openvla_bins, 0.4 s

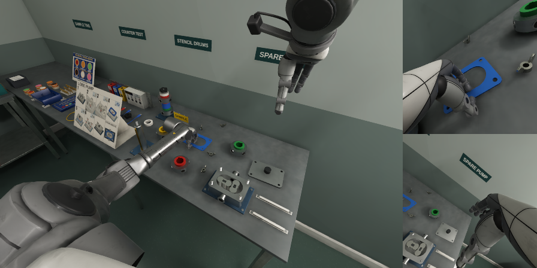R 201 -94 425, 0 75 66, 52 -56 64, 104, tips 9 -10 133, 25 112 135, 7 113 135, -11 113 131. L -53 63 1006, 6 77 64, -53 57 -63, 5, tips 17 -36 123, 19 -66 124, 7 -48 70, -11 -45 63. Base. Head 31 41. Camera 720, 0 -75 -66

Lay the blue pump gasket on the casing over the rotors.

128 128 128 128 128 128 255 128 128 128 128 128 128 128 128 128 128 128 128 128 111 114 128 128 128 0 128 127 127 128 128 128 128 127 127 128 127 127 128 128 128 128 128
